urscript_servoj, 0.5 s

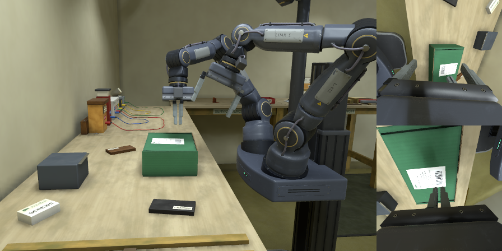R joints -30 39 15 78 -15 68 -41, 444 100 156, 1 25 -97, -100 3 0, 6. L joints -45 -19 -17 115 -35 71 -60, 346 227 229, 41 -1 -91, 91 -3 41, 110. Torso joints 454. Base. Camera 498 1118 351, -9 -98 -20, -100 9 1
servoj([-0.5222, 0.6786, 0.2542, 1.3542, -0.2570, 1.1955, -0.7129]) # right
rq_move(241) # right
servoj([-0.7801, -0.3313, -0.3022, 2.0148, -0.6097, 1.2402, -1.0542]) # left
rq_move(0) # left
set_torso([0.454])
set_base([0.000, 0.000, 0.0000])

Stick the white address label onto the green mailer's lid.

servoj([-0.4582, 0.5845, 0.2622, 1.2888, -0.2334, 1.3457, -0.8005]) # right
rq_move(65) # right
servoj([-0.7800, -0.3299, -0.3030, 2.0150, -0.6104, 1.2384, -1.0542]) # left
set_base([0.000, 0.000, -0.0002])
